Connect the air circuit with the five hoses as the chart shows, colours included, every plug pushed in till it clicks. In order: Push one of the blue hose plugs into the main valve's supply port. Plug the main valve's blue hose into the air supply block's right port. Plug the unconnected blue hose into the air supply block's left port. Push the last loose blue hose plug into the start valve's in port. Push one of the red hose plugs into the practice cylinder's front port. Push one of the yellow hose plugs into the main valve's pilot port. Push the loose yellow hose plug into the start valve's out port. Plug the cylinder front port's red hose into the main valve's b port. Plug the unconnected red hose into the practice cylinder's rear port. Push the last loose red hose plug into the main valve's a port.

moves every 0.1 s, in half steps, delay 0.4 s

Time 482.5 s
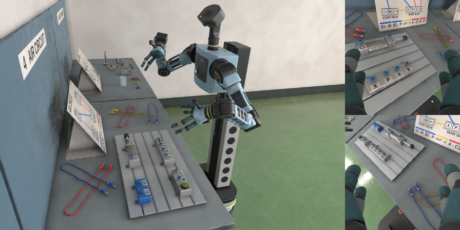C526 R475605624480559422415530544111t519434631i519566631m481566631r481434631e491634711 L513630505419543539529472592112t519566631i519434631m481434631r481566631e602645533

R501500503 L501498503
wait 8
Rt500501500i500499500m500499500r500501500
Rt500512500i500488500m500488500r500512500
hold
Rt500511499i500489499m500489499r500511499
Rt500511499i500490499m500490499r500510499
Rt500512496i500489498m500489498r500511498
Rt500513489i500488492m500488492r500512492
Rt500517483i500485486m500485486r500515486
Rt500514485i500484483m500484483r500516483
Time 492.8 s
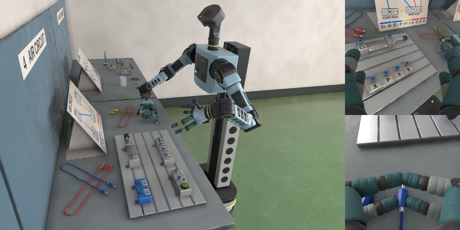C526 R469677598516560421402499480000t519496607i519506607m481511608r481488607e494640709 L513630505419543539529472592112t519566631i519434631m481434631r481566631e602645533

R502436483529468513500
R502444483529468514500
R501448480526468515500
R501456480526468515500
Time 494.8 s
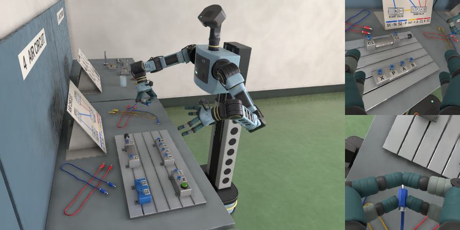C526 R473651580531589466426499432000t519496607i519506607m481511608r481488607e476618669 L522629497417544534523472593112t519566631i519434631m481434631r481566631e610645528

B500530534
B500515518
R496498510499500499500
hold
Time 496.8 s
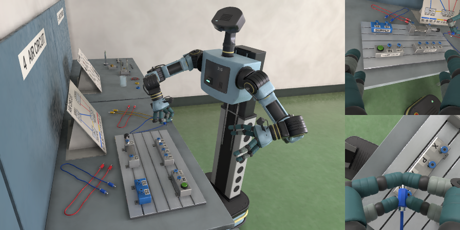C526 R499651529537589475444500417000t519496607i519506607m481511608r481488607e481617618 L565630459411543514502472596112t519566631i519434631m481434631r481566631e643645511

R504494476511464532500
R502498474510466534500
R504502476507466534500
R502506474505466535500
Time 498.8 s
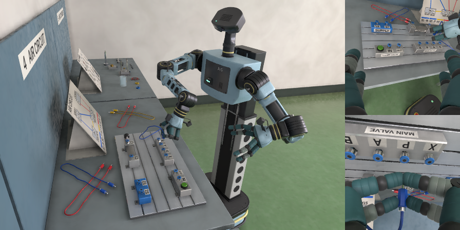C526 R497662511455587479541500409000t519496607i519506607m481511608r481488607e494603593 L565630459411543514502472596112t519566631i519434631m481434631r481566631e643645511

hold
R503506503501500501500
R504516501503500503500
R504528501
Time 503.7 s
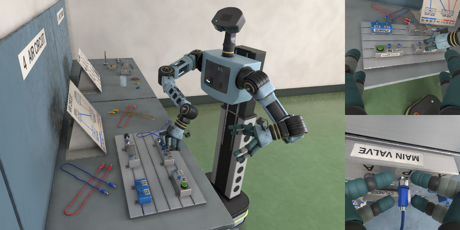C526 R497676510450583475548502412019t519482609i519518609m481519609r481481609e496610592 L565630459411543514502472596112t519566631i519434631m481434631r481566631e643645511

R532440568517492467500
R531446590520490464500
R529458604522490465500t500495500i500505500m500505500r500495500
R528470614520490467500
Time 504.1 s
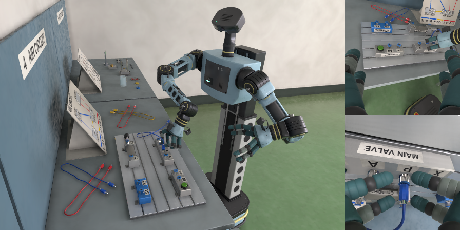C526 R498672512455586476549502413019t519482609i519518609m481518609r481482609e494608594 L565630459411543514502472596112t519566631i519434631m481434631r481566631e643645511

R523482618520492470500e457498575
R524490621519492471500
R519496620519494474500
R518502613518494475500
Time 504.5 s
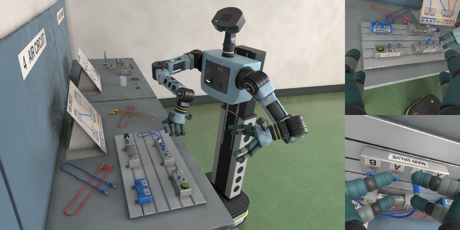C526 R504663527475596484555501417024t519480609i519520609m481520609r481480609e483605606 L565630459411543514502472596112t519566631i519434631m481434631r481566631e643645511

R514504593516494480500
R509504561
hold
hold
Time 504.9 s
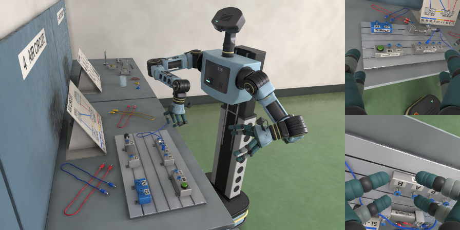C526 R508661547491599493559499419029t519477609i519523609m481523609r481477609e477606620 L565630459411543514502472596112t519566631i519434631m481434631r481566631e643645511

hold
hold
hold
R502494504 L502492504
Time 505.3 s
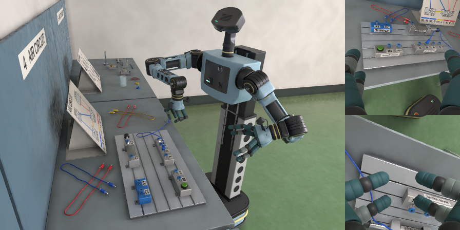C526 R510662556498600498561499421029t519477609i519523609m481523609r481477609e476607625 L565630459411543514502472596112t519566631i519434631m481434631r481566631e643645511

R502484504e500482500 L500482503e500484500
R500470503e500466500 L500468503e500468500
R500454503e500452500 L500454503e500452500
R500442503e500444500 L502440504e500446497
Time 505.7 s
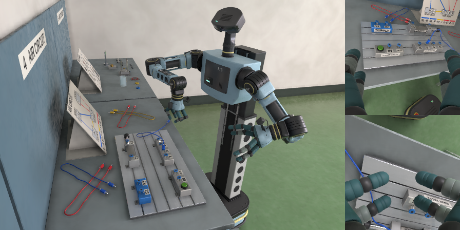C526 R510662556498600499561500421029t519477609i519523609m481523609r481477609e476607625 L565630459411543514502472596112t519566631i519434631m481434631r481566631e643645511

R500434503e499442499 L502434504e500442494
R500434503e499442499 L500434503e500442494
R501440501e501444499 L500440503e500444497
R501444501e501446499 L500442503e499446499
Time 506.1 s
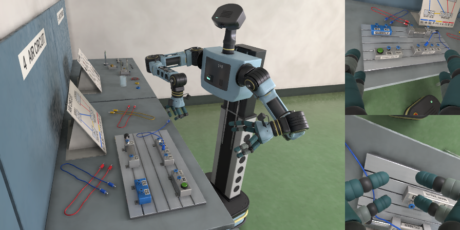C526 R510655556498600499561500421029t519477609i519523609m481523609r481477609e476600625 L565623459411543514502472596112t519566631i519434631m481434631r481566631e643638510

R500446503e501446499 L500444503e499446499
R502446504e500446500 L502444504e500446500
R502446504e500446500 L502446504e500446500
R502448504e500448500 L502448504e500446500
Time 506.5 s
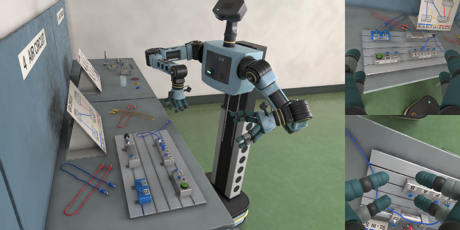C526 R510645556498600499561500421029t519477609i519523609m481523609r481477609e476590625 L565613459411544514502472596112t519566631i519434631m481434631r481566631e643629510

R500446503e500448500 L500446503e500446500
R500446503e500446500 L500444503e499446499
R500446503e500446500 L500444503e499446499
R500448503e500446500 L500446503e500446500
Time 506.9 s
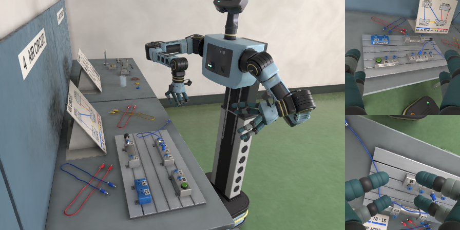C526 R510636556498600499561500421029t519477609i519523609m481523609r481477609e476581625 L565604459411544514502472596112t519566631i519434631m481434631r481566631e643620510

R500454503e501450499 L502454504e500448503
R500466503e501460499 L503466503e500458506
hold
R503492503 L500492503
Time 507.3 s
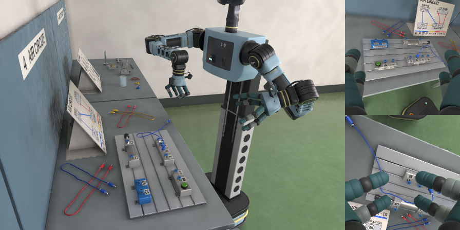C526 R510627556498600499561500421029t519477609i519523609m481523609r481477609e476572625 L565595459411543514502472596112t519566631i519434631m481434631r481566631e643611510

L500496503
hold
R500498503
hold
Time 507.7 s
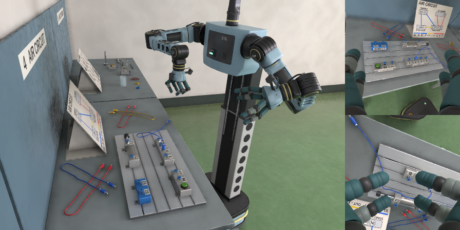C526 R510623556498600499561500421029t519477609i519523609m481523609r481477609e476567625 L565591459411543514502472596112t519566631i519434631m481434631r481566631e643606511

hold
B503503504
B511511516
B522522533
B532532547
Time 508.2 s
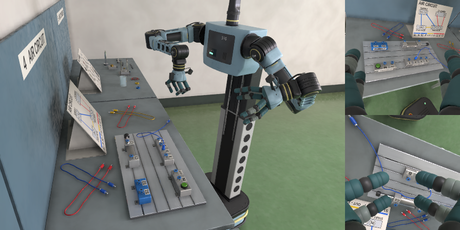C526 R510623556498600499561500421029t519477609i519523609m481523609r481477609e476567625 L565591459411543514502472596112t519566631i519434631m481434631r481566631e643605511

B538539556
B539542559
B536539556
B530531545
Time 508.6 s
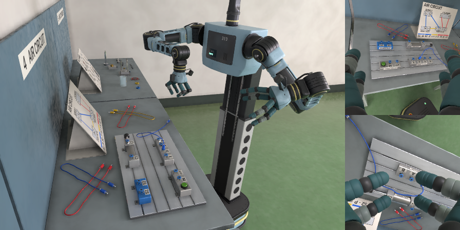C526 R511622546499600498566499425029t519477609i519523609m481523609r481477609e473567614 L572589452410544508496473596112t519566631i519434631m481434631r481566631e645605507

B520520530
hold
hold
hold
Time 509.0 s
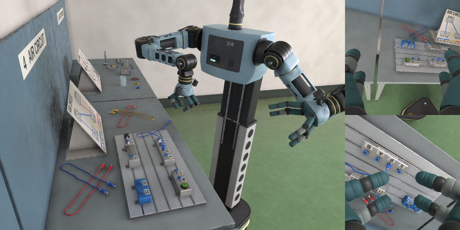C526 R517623508499600499577500436029t519477609i519523609m481523609r481477609e469567574 L592592425410544495480471594112t519566631i519434631m481434631r481566631e655605496

hold
hold
hold
hold
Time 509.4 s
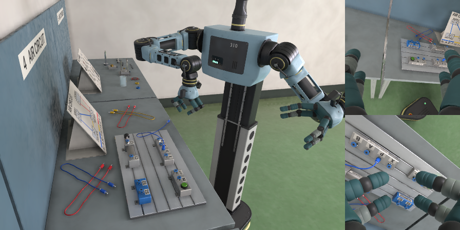C526 R519622504499600498579500439029t519477609i519523609m481523609r481477609e468567561 L597590424410544491477472593112t519566631i519434631m481434631r481566631e659606493

hold
hold
hold
hold
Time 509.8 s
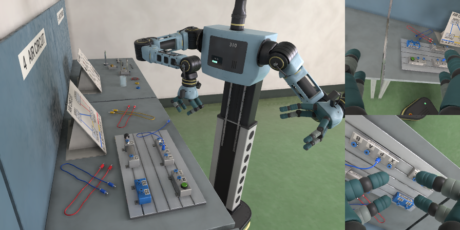C526 R519623502499600499579500439029t519477609i519523609m481523609r481477609e469567561 L597591422410543491477472593112t519566631i519434631m481434631r481566631e659605492

hold
E497501
E480506
E450514
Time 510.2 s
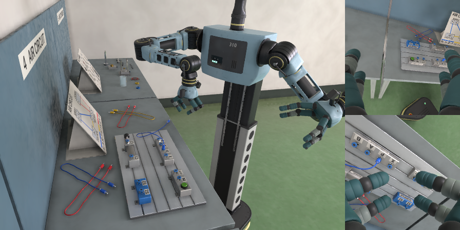C526 R519622503499600498579500439029t519477609i519523609m481523609r481477609e469567561 L597590423410543491477472593112t519566631i519434631m481434631r481566631e659605493

E415524
E387533
E373537
E376536
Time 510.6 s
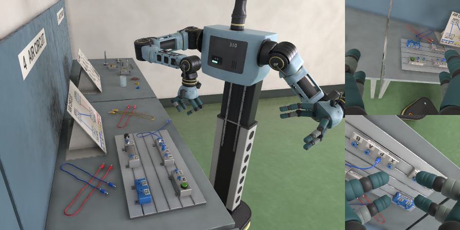C526 R519622503499600498579500439029t519477609i519523609m481523609r481477609e469567561 L597591423410543491477472593112t519566631i519434631m481434631r481566631e659605493

E397530
E432520
hold
hold
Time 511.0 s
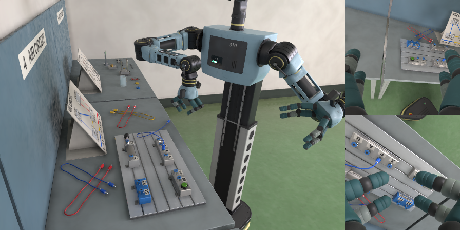C526 R519622503499600498579500439029t519477609i519523609m481523609r481477609e469567561 L597591423410543491477472593112t519566631i519434631m481434631r481566631e659605493

hold
hold
hold
hold
